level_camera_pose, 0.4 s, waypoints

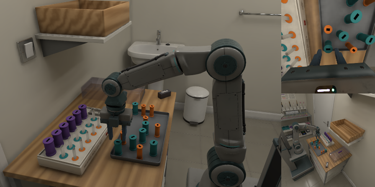R -84 539 665, 0 100 0, 99 0 -15, 41. Base. Camera 1450, 0 46 89, 100 -1 0
R479635416500600500599500485041 B500500500

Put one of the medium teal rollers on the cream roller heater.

R479644416500600499599500485041
